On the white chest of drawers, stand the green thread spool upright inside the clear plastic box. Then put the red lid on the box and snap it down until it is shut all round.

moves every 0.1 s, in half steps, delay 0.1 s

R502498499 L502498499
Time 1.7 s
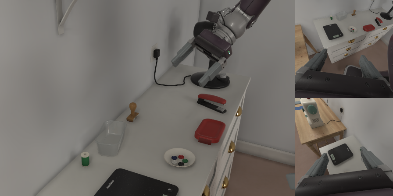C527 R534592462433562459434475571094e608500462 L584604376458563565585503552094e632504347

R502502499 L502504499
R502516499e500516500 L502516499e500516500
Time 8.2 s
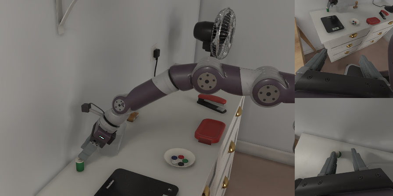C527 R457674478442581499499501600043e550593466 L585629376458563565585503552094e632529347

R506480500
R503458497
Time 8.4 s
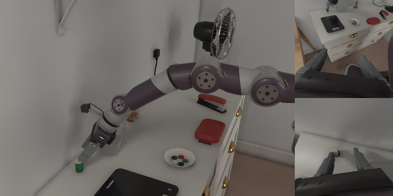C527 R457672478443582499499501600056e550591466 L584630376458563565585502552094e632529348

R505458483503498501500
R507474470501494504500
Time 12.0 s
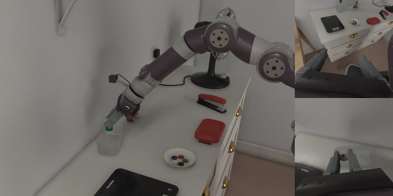C527 R478658503440580502503500600026e561566480 L584629376458563565585503552094e632529347

R528500533500504500500
R517498518
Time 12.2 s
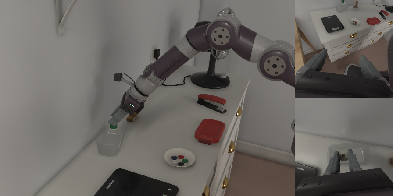C527 R480658507440580503505500600026e563566482 L584629376458563565585503552094e632529347

hold
hold
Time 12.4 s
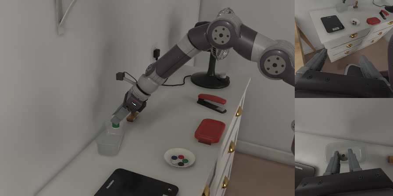C527 R481658508440580503505500600026e563565483 L584629376458563565585503552094e632529347

hold
hold
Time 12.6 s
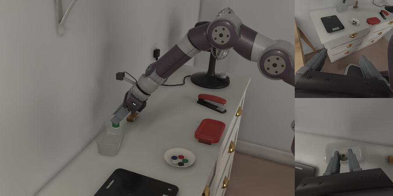C527 R481658508440580503505500600026e563565483 L584629376458563565585503552094e632529347

R487514500
R472532503
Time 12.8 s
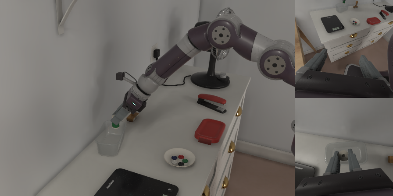C527 R479660508440580503505500600026e562567483 L585629376458563565585503552094e632529347

R472548503
R480554503
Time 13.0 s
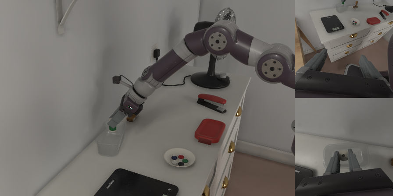C527 R476666508440580503505500600026e560573483 L584629376458563565585503552094e632529348

R489552499
R496546499
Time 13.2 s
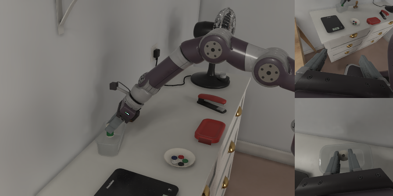C527 R475672508440580503505500600026e558579484 L584629376458563565585503552094e632529348

R498538501
R498528501
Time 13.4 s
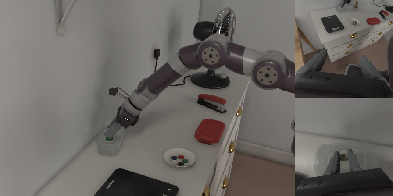C527 R475676509440580503505500600026e558583484 L584629376458563565585503552094e632529347

R500516500
R501508497
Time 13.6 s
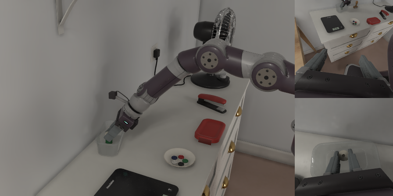C527 R474677509440580503505500600026e557585484 L584629376458563565585503552094e632529347

hold
hold
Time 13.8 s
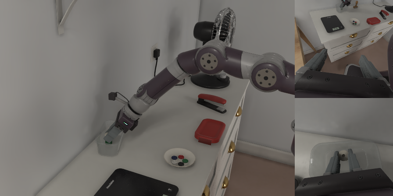C527 R474678508440580503505500600026e557585484 L584629376458563565585503552094e632529347

hold
R502500499500500500510
hold
